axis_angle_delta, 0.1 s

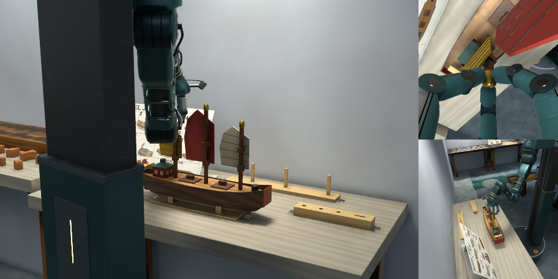R 427 274 1012, 0 0 -100, -93 -36 0, 10, tips 0 -12 152, 12 7 152, -12 7 152. Base. Camera -812 -935 1377, 74 63 -24, 65 -76 0

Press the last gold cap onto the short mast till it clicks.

position: 0.0 0.0 -0.2; rotation: -0.54 0.84 -0.07 0.1; gripper: 1.6; thumb: 0.0 2.3 -1.4; index: -2.9 -1.8 -2.3; middle: 2.8 -1.6 -2.1
base: 0.0 0.0 0.0
